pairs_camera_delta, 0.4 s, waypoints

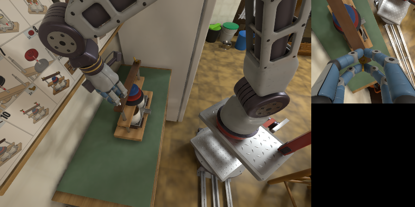R -137 -21 495, 16 49 86, 83 41 -39, 0, tips 19 -5 146, 18 7 146, -18 5 146, -18 -8 145. Base. Camera 688, 0 -61 -79

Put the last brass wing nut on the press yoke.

position x=+1 y=+1 z=+2 rotation rx=-0.3 ry=+0.6 rz=-0.3 grip=+1 thumb thumb_x=-1 thumb_y=+32 thumb_z=-22 index index_x=+0 index_y=-46 index_z=-39 middle middle_x=+0 middle_y=-44 middle_z=-38 ring ring_x=+0 ring_y=+43 ring_z=-34 | base forward=+0 left=+0 turn_left=+0.0
